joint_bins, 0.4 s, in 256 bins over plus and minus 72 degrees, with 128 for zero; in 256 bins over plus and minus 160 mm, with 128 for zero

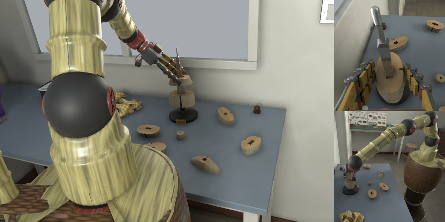R joints -10 36 57 29 135 -73 -57, 756 -68 195, 1 -69 -73, -100 4 -5, 60. Torso joints 299. Base. Camera -430 -268 692, 86 20 -48, 16 -98 -11

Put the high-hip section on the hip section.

128 134 127 127 127 131 132 73 128 128 128 128
